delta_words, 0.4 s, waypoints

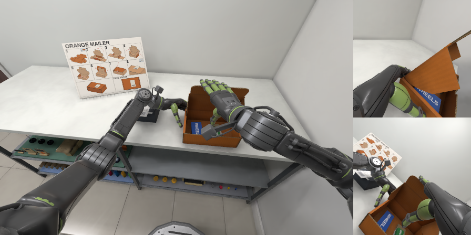R 114 340 359, -11 87 49, -19 -50 85, 96, tips 15 5 124, 28 148 91, 5 153 102, -18 145 97, -39 125 83. L 54 479 465, 64 59 -49, -60 0 -80, 96, tips 15 13 122, 21 -106 124, 3 -108 125, -13 -108 121, -28 -105 101. Base. Head 7 46. Camera 1337, 0 72 70, 100 0 0

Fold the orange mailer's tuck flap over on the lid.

R left 3 down 21 near 27 tipaway 0t500500500i499499501m500500500r500500501l501494507 L near 1 tipaway 0t500500501i500502500m500500500r500500500l500500500 B500500500
